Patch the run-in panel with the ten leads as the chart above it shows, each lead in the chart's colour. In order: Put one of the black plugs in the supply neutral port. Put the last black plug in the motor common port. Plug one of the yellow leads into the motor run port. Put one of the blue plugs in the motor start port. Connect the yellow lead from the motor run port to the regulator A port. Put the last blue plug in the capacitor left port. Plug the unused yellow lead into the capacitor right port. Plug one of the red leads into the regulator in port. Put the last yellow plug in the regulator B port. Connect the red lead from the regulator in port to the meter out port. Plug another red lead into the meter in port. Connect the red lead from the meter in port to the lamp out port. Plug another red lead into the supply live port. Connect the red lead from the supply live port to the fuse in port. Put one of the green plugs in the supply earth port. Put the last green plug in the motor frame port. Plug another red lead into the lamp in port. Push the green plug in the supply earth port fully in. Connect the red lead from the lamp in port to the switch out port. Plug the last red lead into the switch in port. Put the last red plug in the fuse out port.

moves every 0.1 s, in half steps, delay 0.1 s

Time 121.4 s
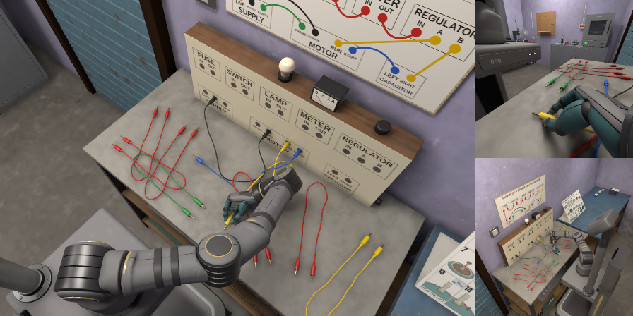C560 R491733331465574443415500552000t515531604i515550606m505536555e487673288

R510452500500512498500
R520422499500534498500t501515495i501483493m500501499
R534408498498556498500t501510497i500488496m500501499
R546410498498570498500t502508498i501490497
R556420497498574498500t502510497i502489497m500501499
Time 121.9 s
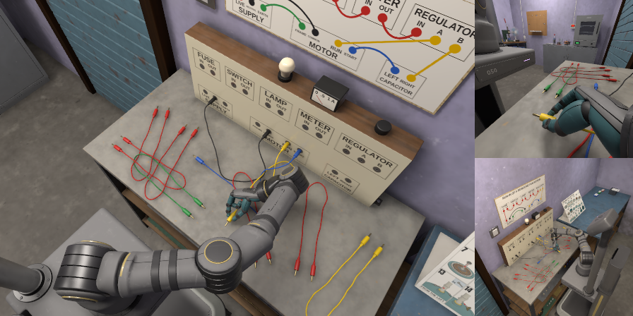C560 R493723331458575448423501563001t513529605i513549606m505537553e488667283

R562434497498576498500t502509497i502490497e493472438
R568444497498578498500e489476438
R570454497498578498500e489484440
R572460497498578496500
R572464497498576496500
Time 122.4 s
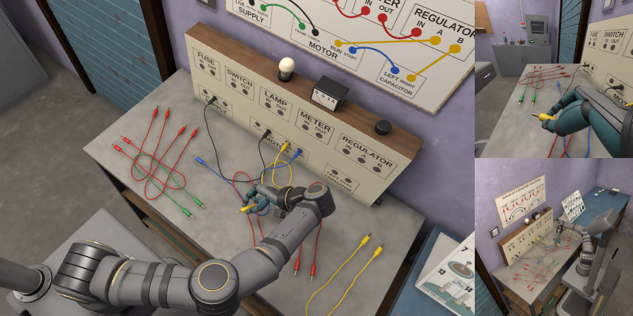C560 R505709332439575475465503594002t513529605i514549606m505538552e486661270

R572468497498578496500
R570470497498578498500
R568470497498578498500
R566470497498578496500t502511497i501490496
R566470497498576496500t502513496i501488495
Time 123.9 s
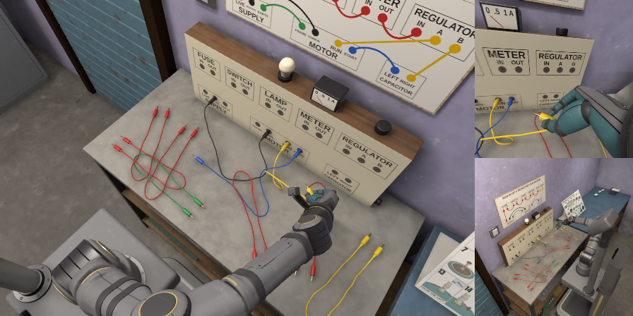C560 R546692333478579557595505531002t514529605i513549606m505538552e470632255

R568470505496578496500t502517494i503484494
R572468509498578494500t502518493i503482492
R575464514498578494500t502519493i502481492e474468665
R573470529498576494500e480496671
R568478545498576494500e486526675
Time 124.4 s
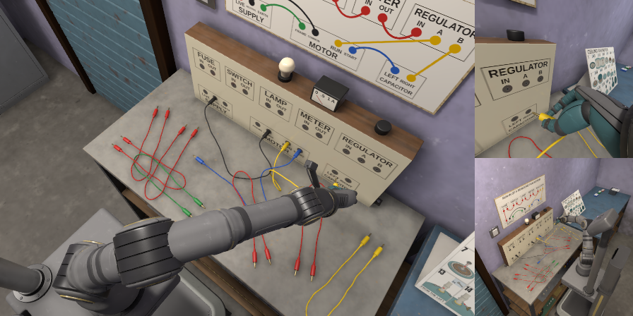C560 R561687334510580559597504478001t514529605i514548606m505538552e464619282

R553492560496568494500e492548661
R533504567496550494500
R515510557496532494500t505518492i498481491
R504512536
Rt507518493
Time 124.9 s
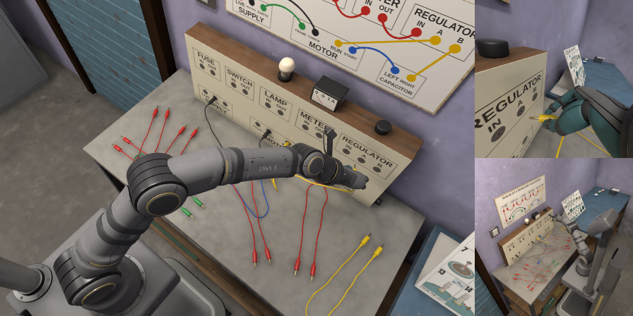C560 R572686344535580549580501440000t512530604i518548606m505538552e463625309

Rt506514495i501487495
Rt502509497i501492497
hold
R500500500t498509497
hold
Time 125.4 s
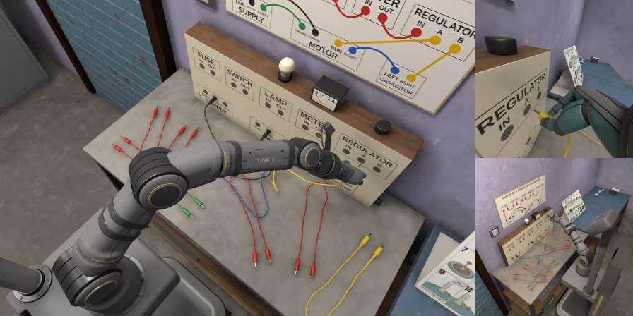C560 R572687346537580547578500438001t518529604i513549606m505538552e462627312

hold
R500502498
hold
hold
Rt498508498
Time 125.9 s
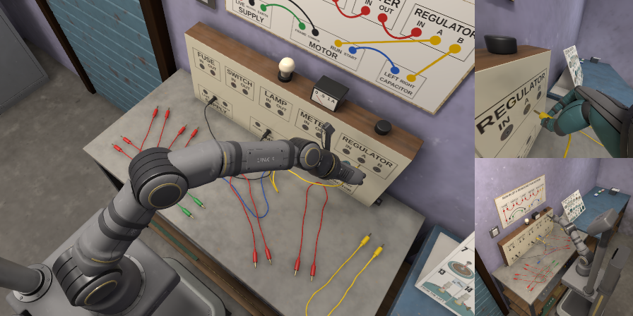C560 R571687346537580547578500438001t517530604i513549606m505538552e462627312

hold
hold
hold
hold
R502498500500490500500
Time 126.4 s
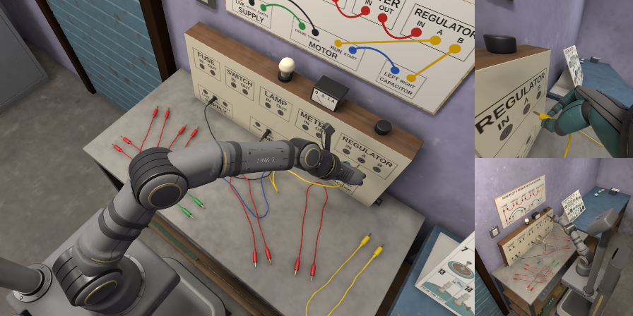C560 R571687346537580547578500438002t515529605i513549606m505538552e462627312

R504496500500482500500
R506496502500478500500
R508496506500480500500
R508496510500486500500
R508498508
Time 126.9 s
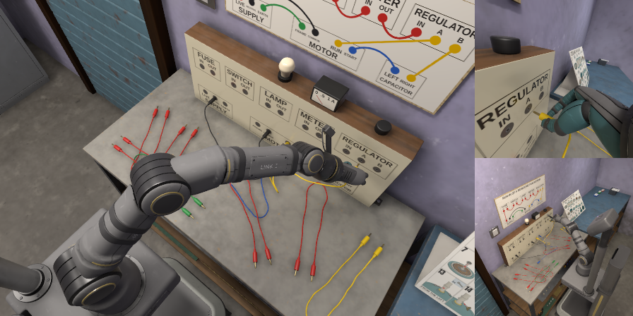C560 R572687346532580550584500446002t515529605i513549606m505538552e464626308

R508498508
R506500508t498509497m500500501
R506498508
R506500506
R504500506
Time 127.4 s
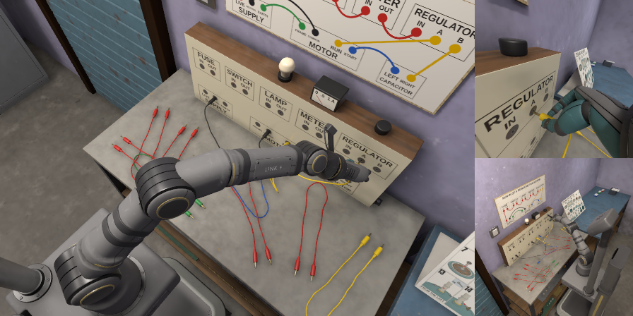C560 R574686348531580551586500449002t514529605i513549606m505538553e466628307

R504500506
hold
R502500506t502509497i502490497
Rt502511496i502488496
Rt503513496i502487495
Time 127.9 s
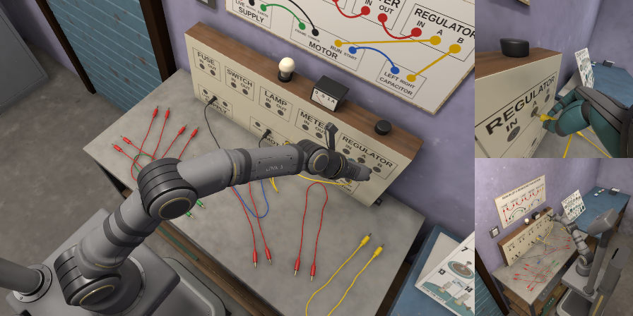C560 R574686349531580551586500449002t512529604i513549606m506538553e467628308

Rt503514495i502485494m500500499
Rt503515495i503484494
Rt504517494i503483493
hold
R498500502500502500500
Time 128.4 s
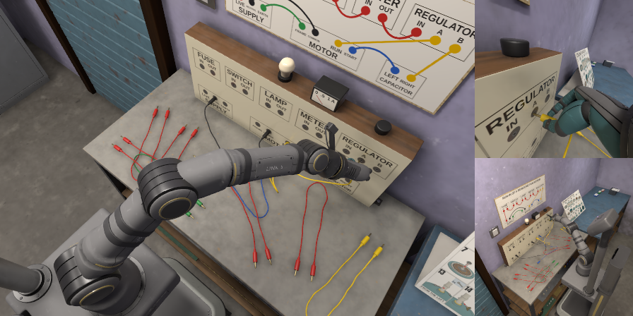C560 R574686349531580551586500448001t512530604i513549606m506538553e467629308

R494500496500510500500
R490500492500516500500
R490500490502522500500
R492498490502522498500t502512496i502488496
R496498496500518498500t501508498i501492498
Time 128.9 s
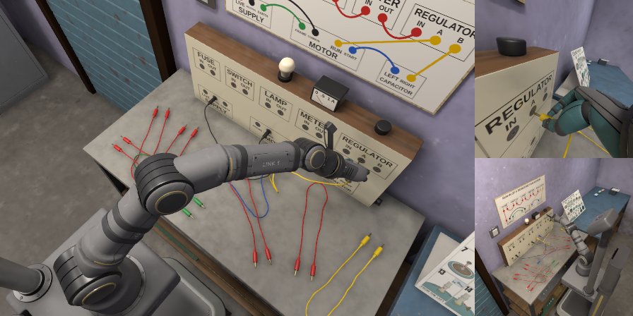C560 R573686348534580549582500443001t514530604i513549606m506538552e465628310

R498500498500514500500
Rm500500501
R500498500500504500500
R500498500
hold
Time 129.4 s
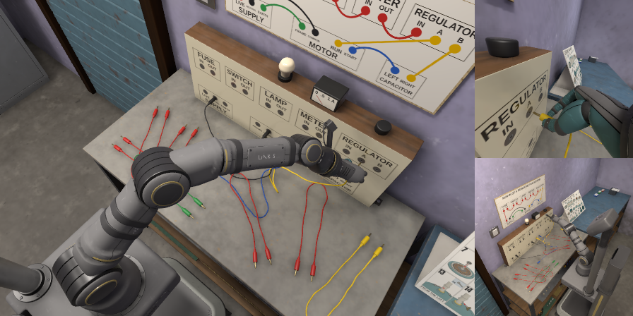C560 R573686347539580546576500435001t514530605i513549606m506538553e463629313

hold
R502500500500494500500
R502500502500488500500
R506500506500488500500
R508500510
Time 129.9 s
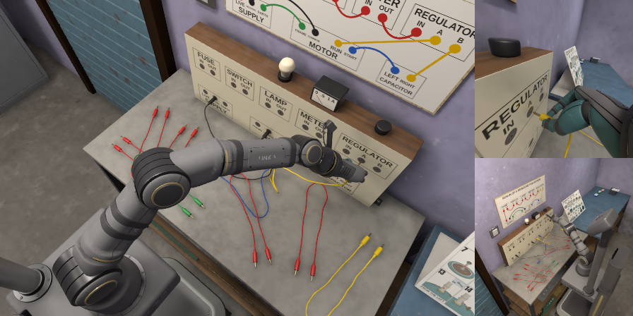C560 R573686348537580547579500438001t514530605i513549606m506538553e463628313

R508498510
R506498508
R504498506
R504498504
R504498504
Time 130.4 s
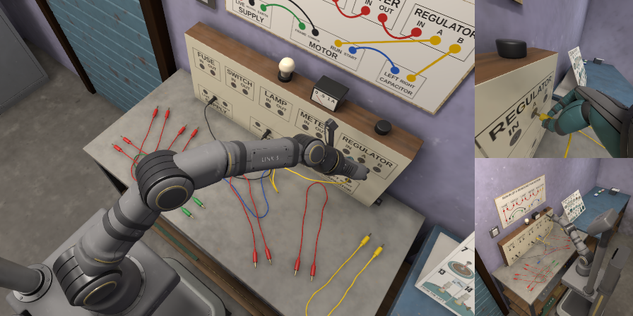C560 R574686349536580548580500440001t514530605i513549606m506538553e465629312

R504498504
R502500504
Rt501509497i502490496
Rt501511497i502488496
Rt502512496i502487495
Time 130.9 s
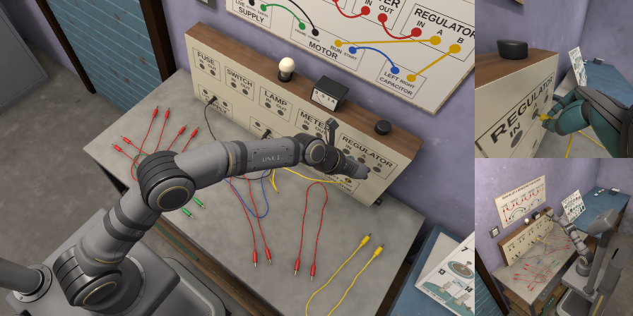C560 R574686349536580548580500440001t513530605i513549606m506538553e465630312

Rt502514495i502485495m500500499
Rt502515494i503484494
Rt502517493i503482493
R502500504
R504498506
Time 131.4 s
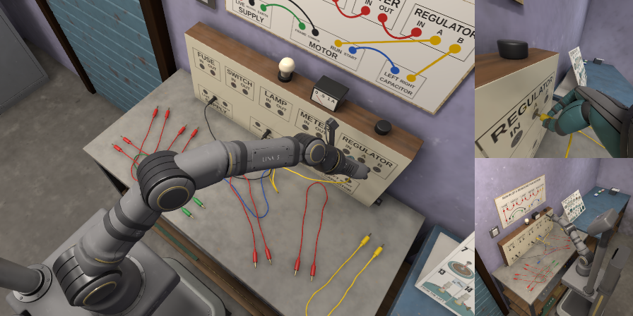C560 R574686350536580548580500440000t513531604i513549606m506538553e465630312

R506498506
hold
R502502508
hold
R500502510
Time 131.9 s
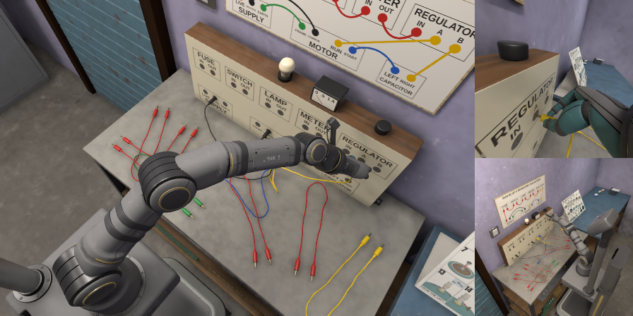C560 R575686350536580548580500440000t512531604i513549606m506538553e466631312

R502500508t504516494
R504502506
R504502506
hold
R502500508
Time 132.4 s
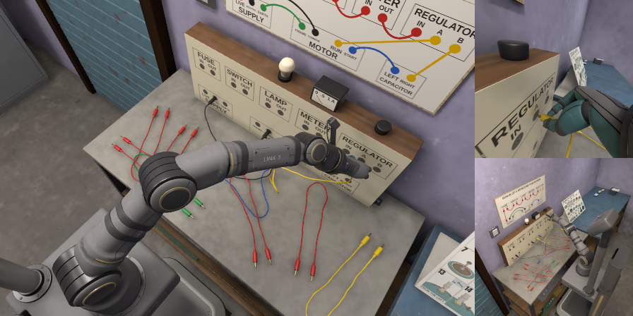C560 R575686350536580547580500440000t512531604i513549606m506538553e466631312

hold
hold
R500502508
hold
hold
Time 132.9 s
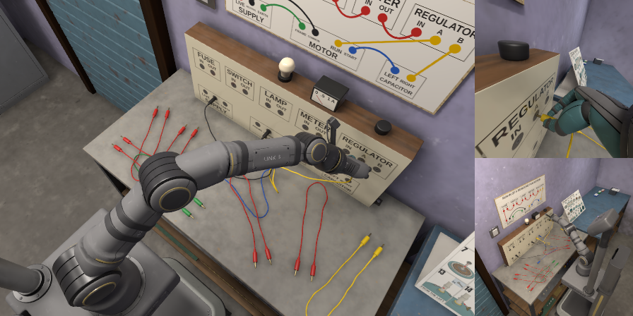C560 R575686350536580547580500440000t512531604i513549606m506538553e466631312

R504500508
R502502510
R501504512
R501504512t505516494
R503502512
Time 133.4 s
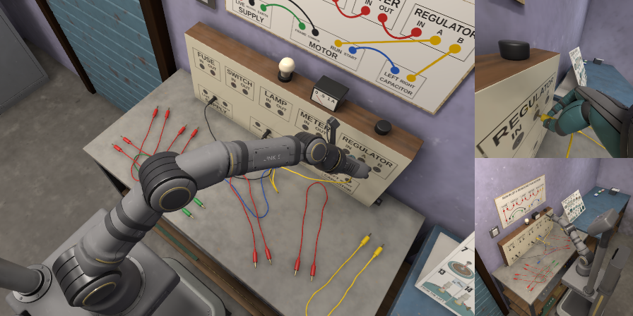C560 R575686350536580547580500439000t512531604i513549606m506538553e466631313

R504502508
hold
hold
R502500506
hold
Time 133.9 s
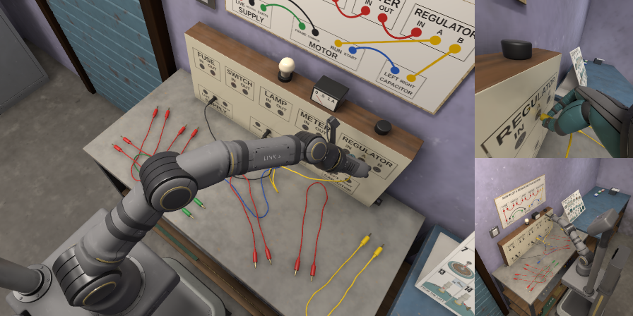C560 R575686351536580548580500440000t514531604i513549606m506538552e466632313

hold
Rt501508497i501491497
R500502504t501500500i500499500
R496504498502502500500t500499500i500501500
R492504490502506500500t501499500i500502500
R485506483502510498500t500498500
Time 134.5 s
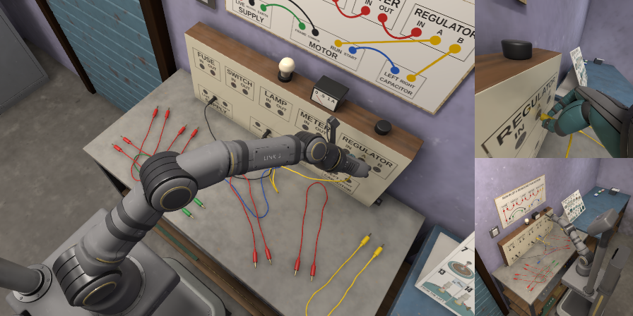C560 R575686351536580548580500440002t514529604i513551606m506538552e466631313

R483508475502510498500t500497500i500502500
R485504479502508498500t499494500i500506499m500499504
Rt499495500i500505499m500499503
Ri500503499m500499507
Rt499499500i499500500m500500504
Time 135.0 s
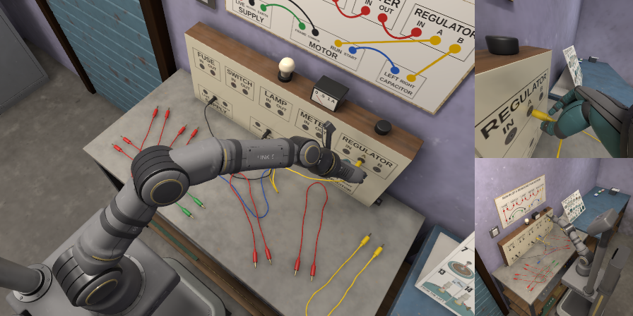C560 R573687347540579547576500435010t514524605i513556606m506537555e462629314

Ri500499500
Rm500500502
R500500500t499505500i500495500m500500504
Ri500494500
R500502500t500505500
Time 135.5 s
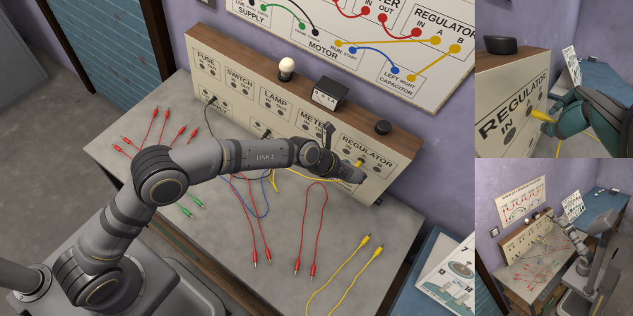C560 R573687347540579547576500435008t513525605i513554606m506537561e462629314

Rt500505500i501494500
Rt500505500i501494500
Rt500505500i501494500
Rt500502500i501495500
Rt501508497i501491496m500500499
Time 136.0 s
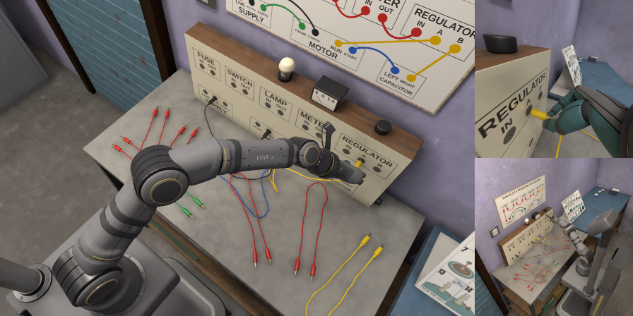C560 R572688347540579547576500435000t513530605i514547606m506537563e462629314

R504498504t502515494i503484493m500500497
R509498512t503521491i504480490
R509496518t501512495i501488495m500500497
R509496528t502515494i501485493m500500497
R507496530t503517493i503482492
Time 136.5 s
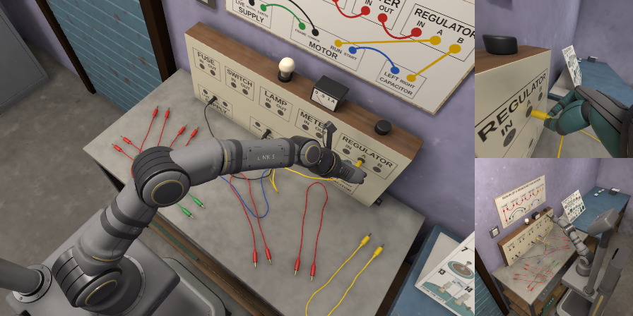C560 R573687347540579546576500435000t511532604i514545605m506537559e463630314

R506496532t504520492i504479490m500500497
R506496534t505522490i505477488
R509496530t505524489i505474486m500500497
Rt506524488i506472485
Rt506524488m500500498
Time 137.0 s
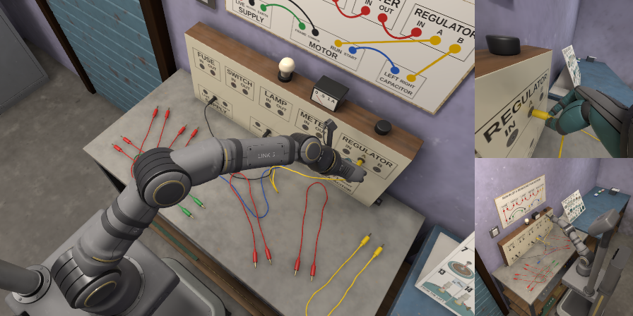C560 R573687348540580545575500434000t510534603i513546606m506537555e464631315

R507498530m500500498
hold
hold
hold
R504494532t507526486i507470482m500501499
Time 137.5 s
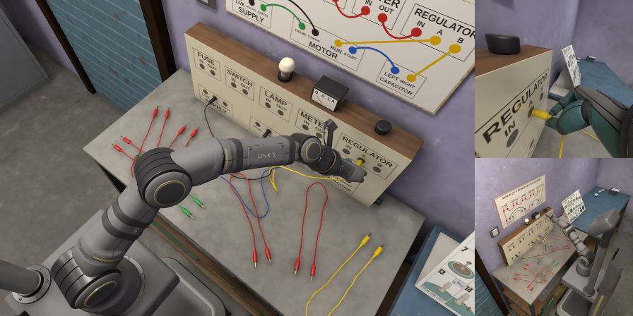C560 R573688348540580545575500433000t509535603i514546605m506537553e464631315

Rt507527485i507469481
Rt507527484
R506492532i507468480
R506490534
R506490534
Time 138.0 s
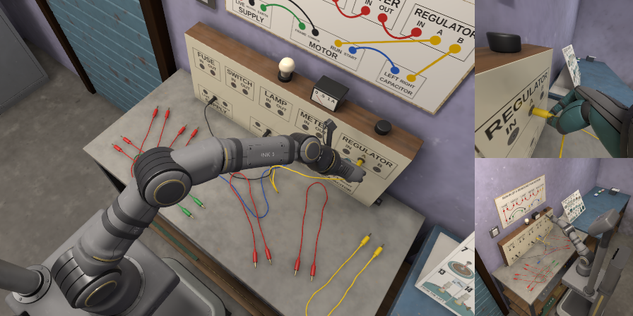C560 R573688348540580545574500433000t510538602i514546605m506538552e464631316

hold
R505482528t508520489
hold
R503482528
hold
R503482528
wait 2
R503484512t508517491i506472484m500500501
R504486498t506503498i503486493m500498503
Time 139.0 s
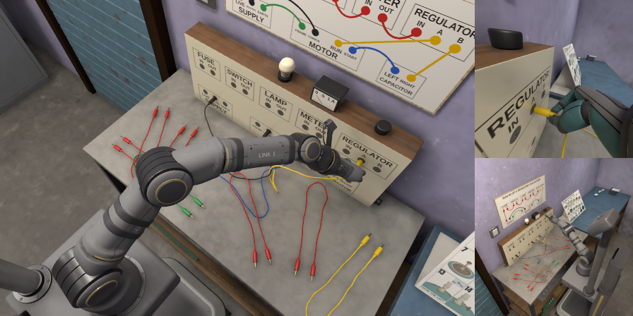C560 R573689349540580545574500433000t508542600i514545605m506538552e464632316

R504486496t505487503i500504499m500499505
Rt505482504i499510500m500499505
R500488500t505482504i499512500m500500504
Rt505486502i499510500
Rt502493501i499505500m499500502
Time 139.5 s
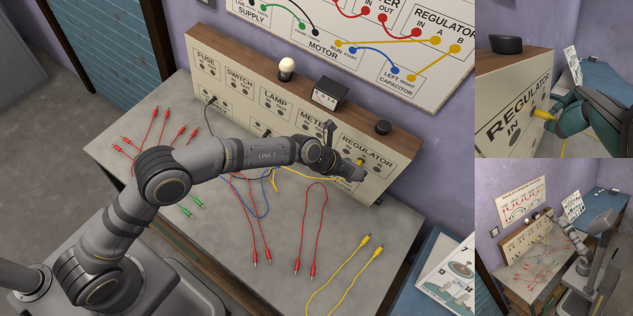C560 R574687349540579547576500435005t511527604i513553605m506537558e463630315

Rt500499500i500500501
R500498498t499502500i500498500m500500502
R500498496t499503500m500500502
R498498494
R496500494m500500502
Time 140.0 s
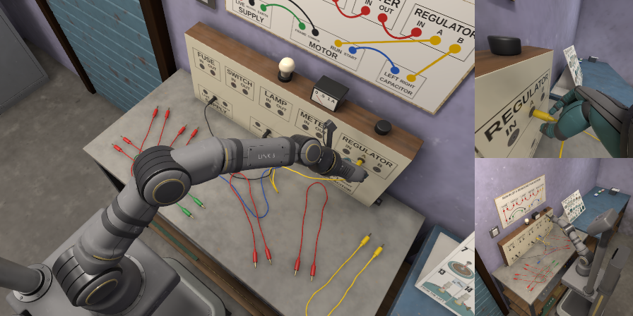C560 R573687348540579547576500435011t513523605i513556605m505537561e463630315

hold
hold
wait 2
R500498498t500505500i500496500
R498498498
Rt500505500
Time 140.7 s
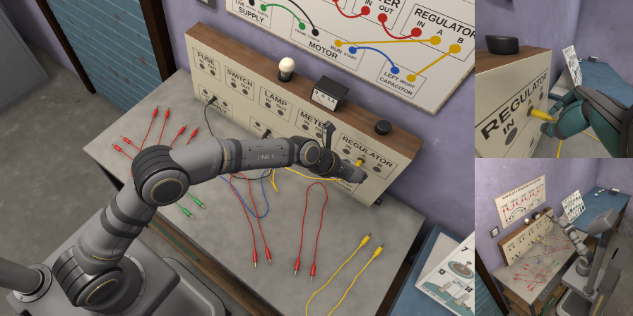C560 R573687348540579547576500435009t513524605i513555605m505536562e463629315

Rt500505500i501496500
R500498500t500505500i501496501
Rt500505500
Rt500505500i500495500
Rt500501499i500493499
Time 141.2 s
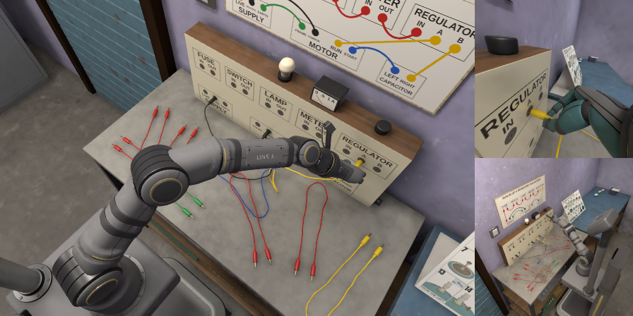C560 R573687347540579547576500435000t513531605i514549606m505537562e462629314

R504498504t501505498i501493498
R506498510t502515494i503485494m500500498
R507498514t503524489i504479489m500500497
R505498518t504528486i505475486
R505496520502500500500i505473485m500500497
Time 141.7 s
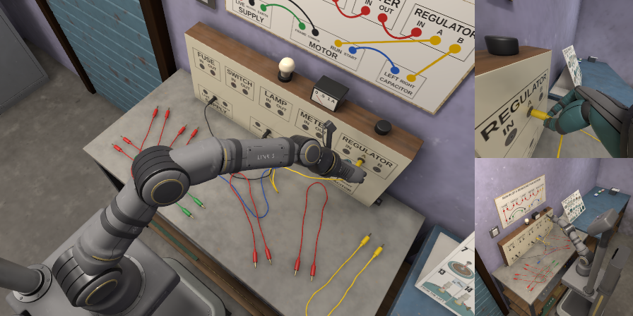C560 R573687348540579546576500435000t512533604i514546606m505537561e463630315

R503496522m500500497
R505494520
R505494518i505475486m500500497
hold
hold
Rm500500498
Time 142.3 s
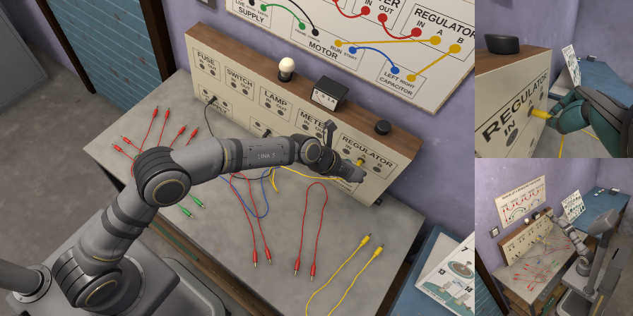C560 R573688348540579546575500434000t510536603i514545605m505537556e463631315

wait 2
R505492522t507527485i506472482m500501498
R505492524t507528484i506471481
R507492524
R509490526i506471482
R507490526
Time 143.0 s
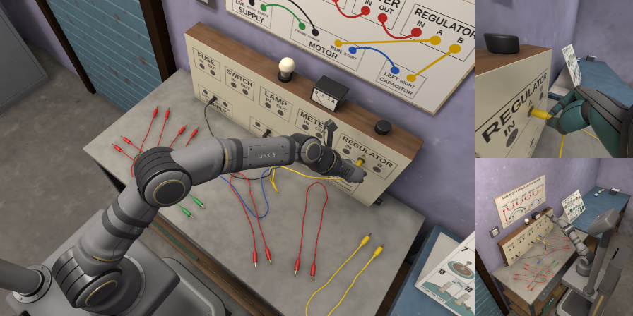C560 R573688348540580545575500433000t509536603i514544605m506538553e463631315

R505490528
hold
R505490526
hold
R507492526
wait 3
R503492514t508524487i506474484m500500501
R500494504t506510495i503487493m500500502
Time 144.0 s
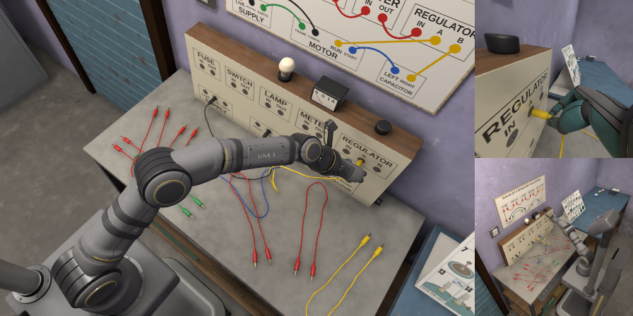C560 R573688348540580545574500433000t508537603i514545605m506538553e464631315

R500496502t505493501i500504500m500500505
Rt503487502i498510501m500499505
Rt502487502i496512501m500500505
Rt502489501i497510500m500500505
R500500498t501495500i498504500m500500502
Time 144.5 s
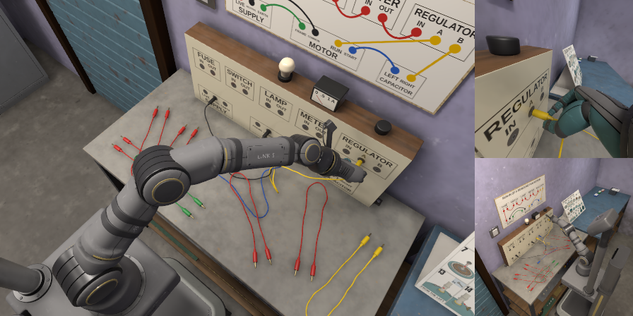C560 R573687349540579547576500435006t512526604i513553605m506537558e463630315

Rt500499500i499500500m500500502
Rt499502500i500498500
hold
R500500498m500500501
R498500496t500501500
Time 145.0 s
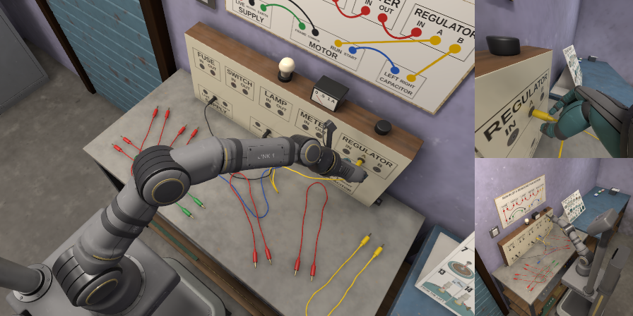C560 R573687348540579547576500435011t512523605i512556605m506537561e463630315

Rm500499501
hold
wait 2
R500498498t500506500i500495500
R498496496498500500500
hold
